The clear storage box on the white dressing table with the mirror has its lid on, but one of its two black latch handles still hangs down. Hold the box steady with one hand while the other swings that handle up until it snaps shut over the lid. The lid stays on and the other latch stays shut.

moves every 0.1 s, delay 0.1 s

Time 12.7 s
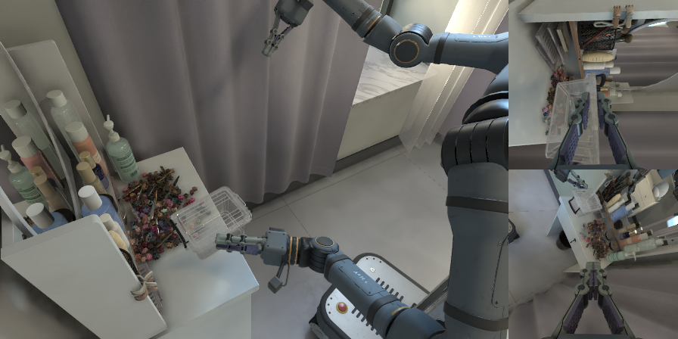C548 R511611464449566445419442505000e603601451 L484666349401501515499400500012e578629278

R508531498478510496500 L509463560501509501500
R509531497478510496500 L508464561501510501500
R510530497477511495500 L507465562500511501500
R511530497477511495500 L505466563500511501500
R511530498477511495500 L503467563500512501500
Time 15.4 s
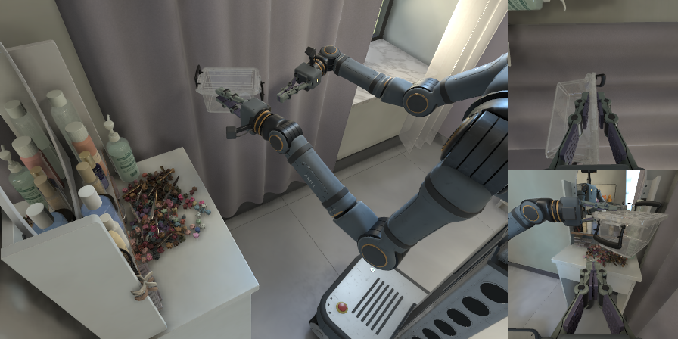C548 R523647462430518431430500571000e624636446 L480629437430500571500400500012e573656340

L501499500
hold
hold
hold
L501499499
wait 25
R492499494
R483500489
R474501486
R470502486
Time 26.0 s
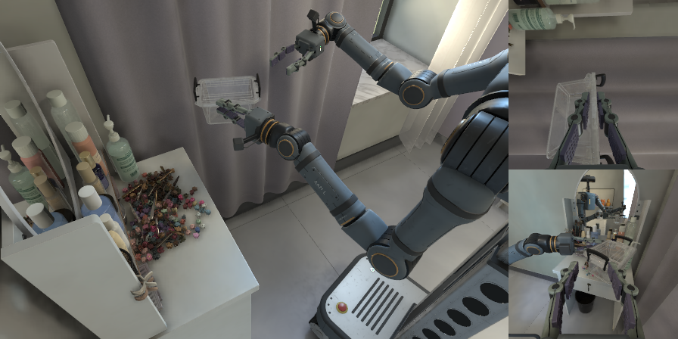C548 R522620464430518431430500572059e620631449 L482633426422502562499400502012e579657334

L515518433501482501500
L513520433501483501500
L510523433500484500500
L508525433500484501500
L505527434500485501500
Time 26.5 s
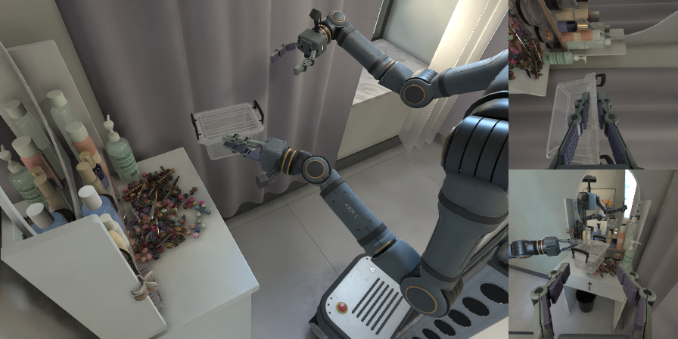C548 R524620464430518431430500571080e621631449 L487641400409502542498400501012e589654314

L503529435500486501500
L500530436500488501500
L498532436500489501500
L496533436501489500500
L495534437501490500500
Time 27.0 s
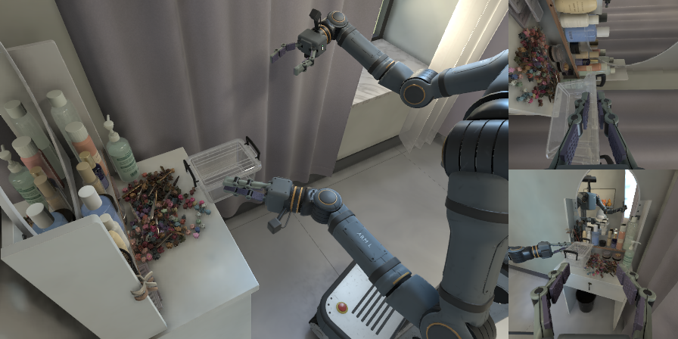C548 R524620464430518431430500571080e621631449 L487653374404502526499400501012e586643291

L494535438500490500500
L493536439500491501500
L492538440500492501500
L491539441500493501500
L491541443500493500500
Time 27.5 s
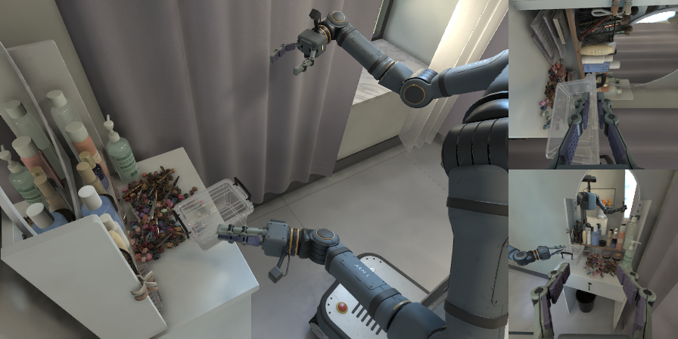C548 R523620464430518431430500571080e621631449 L484668350401501515499400500012e579632280

L492543446500493500500
L493540454
L495536464500496500500
L497528477
L499520489
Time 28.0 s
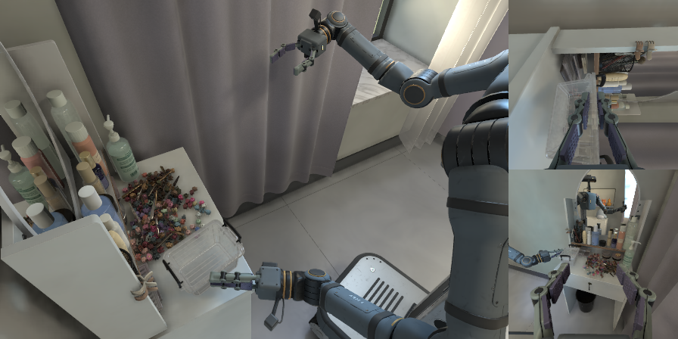C548 R523620464430518431430500571080e621631449 L480685330400501507499400500012e580632280

L501512496
L502507499500499500527
hold
L501502500500500499500
hold
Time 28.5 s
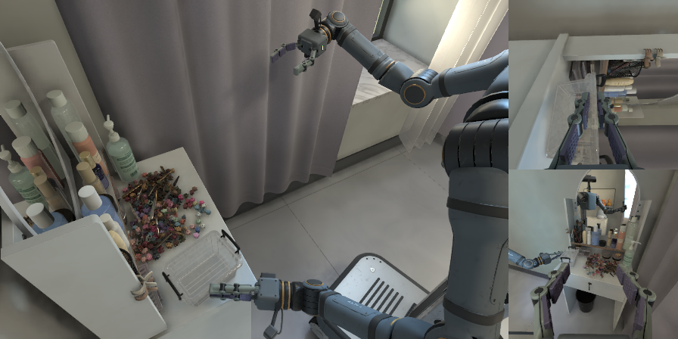C548 R524620464430518431430499571080e621630449 L480690327400500506500400500012e582636283

hold
hold
hold
hold
L502499500500500500503
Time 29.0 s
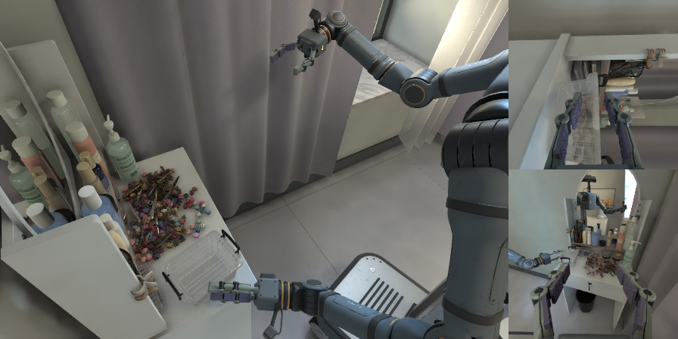C548 R523620464430518431430500571080e621630449 L480691327400501506499400500039e581636283

L508499499
L515499499500500500511
L526496498
L534493498500500500517
L539489497
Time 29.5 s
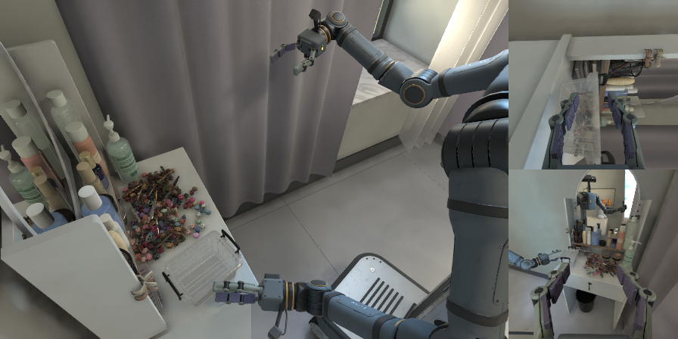C548 R523621464430518431430500571080e621630449 L483691327400501506499400500051e584635282

L539486497500500500514
L532486497
L523489498
L513493499500500501500
hold
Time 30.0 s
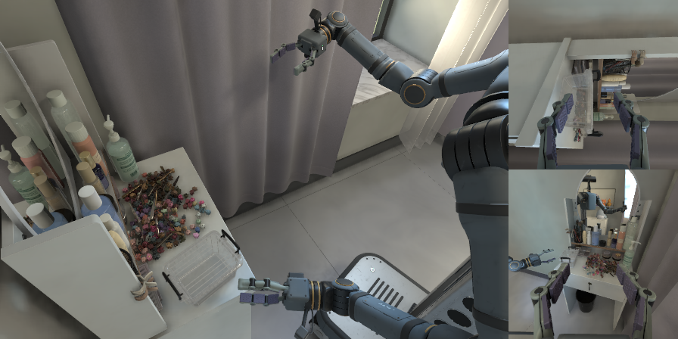C548 R524620464430518431430500571080e621630449 L497687326400502506498400500070e591629277

hold
L502498500
hold
hold
hold
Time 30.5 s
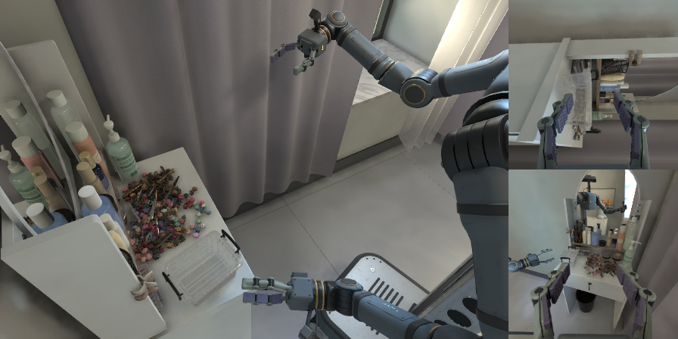C548 R523620464430518431430500571080e621630449 L498686325400502506499400500070e592629277

hold
R502499501
hold
hold
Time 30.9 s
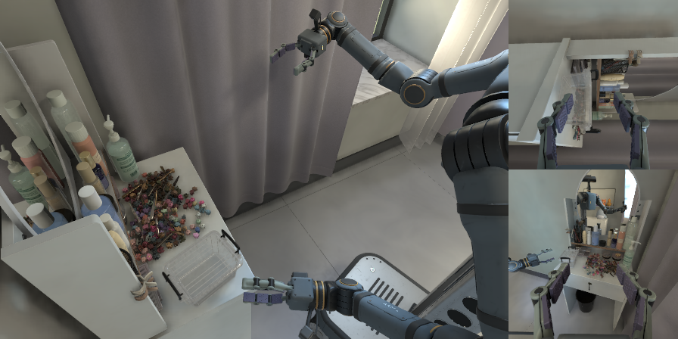C548 R523620464430518431430500571080e621630449 L498686325400501506499400500070e592629277

hold
R502499500
done
